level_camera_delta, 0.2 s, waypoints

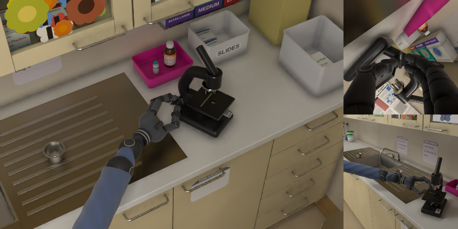R 14 1514 1382, 54 9 84, -56 -71 43, 18, tips 0 -20 176, 15 20 179, -15 21 179. Camera 1602, 1 75 66, 100 -1 0

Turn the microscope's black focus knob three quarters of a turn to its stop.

R500502500501501502496t500504500i500501499m500499498
